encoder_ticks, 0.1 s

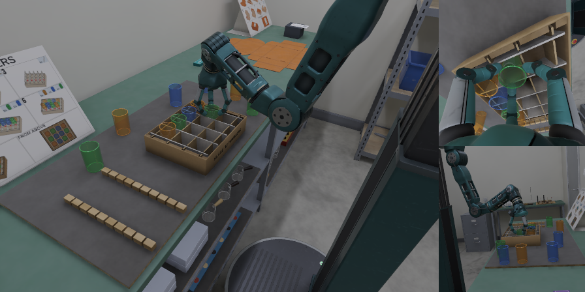R joints 10 10 110 -27 -90 -142, 448 -118 86, -2 0 -100, -57 82 1, 43, tips 0 -29 152, 26 15 152, -26 15 152. Torso joints 715. Base. Camera 57 622 569, 34 -72 -61, -88 -47 5
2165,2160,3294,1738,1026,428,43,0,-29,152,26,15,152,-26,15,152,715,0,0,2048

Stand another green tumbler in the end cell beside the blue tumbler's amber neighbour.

2165,2159,3295,1738,1026,428,28,0,-26,151,22,13,151,-22,13,151,715,0,0,2048
